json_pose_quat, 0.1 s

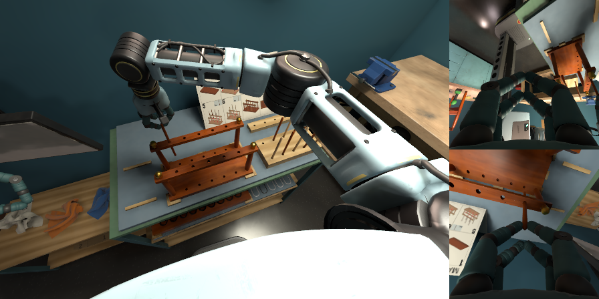R 528 78 1089, 23 8 -97, -32 95 0, 4, tips 19 -9 132, 19 12 131, -19 6 130, -19 -6 130. L 347 383 1104, -30 -53 -79, 87 -50 0, 0, tips 19 8 130, 19 -5 131, -19 -7 130, -19 6 131. Base. Head -16 57. Camera 122 -17 1475, 53 -16 -84, -28 -96 0
{"right": {"position": [0.528, 0.078, 1.089], "rotation": [0.122, -0.163, 0.979, 0.022], "gripper": 0.004, "thumb": [0.019, -0.009, 0.132], "index": [0.019, 0.012, 0.131], "middle": [-0.019, 0.006, 0.130], "ring": [-0.019, -0.006, 0.130]}, "left": {"position": [0.347, 0.383, 1.104], "rotation": [0.163, 0.819, 0.474, -0.279], "gripper": 0.000, "thumb": [0.019, 0.008, 0.130], "index": [0.019, -0.005, 0.131], "middle": [-0.019, -0.007, 0.130], "ring": [-0.019, 0.006, 0.131]}, "base": [0.000, 0.000, 0.000], "head": [-0.284, 0.989]}

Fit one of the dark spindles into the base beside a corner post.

{"right": {"position": [0.528, 0.077, 1.048], "rotation": [0.124, -0.164, 0.979, 0.022], "gripper": 0.000, "thumb": [0.019, -0.002, 0.128], "index": [0.019, 0.000, 0.127], "middle": [-0.019, -0.002, 0.126], "ring": [-0.019, 0.002, 0.126]}, "left": {"position": [0.347, 0.383, 1.103], "rotation": [0.162, 0.819, 0.474, -0.279], "thumb": [0.019, 0.006, 0.129], "index": [0.019, -0.001, 0.129], "middle": [-0.019, -0.004, 0.129], "ring": [-0.019, 0.003, 0.129]}}
